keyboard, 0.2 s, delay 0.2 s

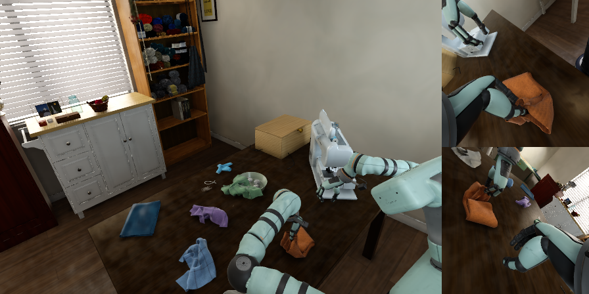R 391 714 801, 1 100 1, -98 1 22, 25, tips 13 21 104, 18 59 105, 4 58 105. L 216 765 666, -18 96 -21, -64 -28 -72, 0, tips 12 -28 105, 15 -40 105, 4 -40 105. Base. Camera 845, -4 47 88, 100 8 0

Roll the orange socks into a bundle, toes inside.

R> x1 L> d6 f2 w7 k2 e1 j2
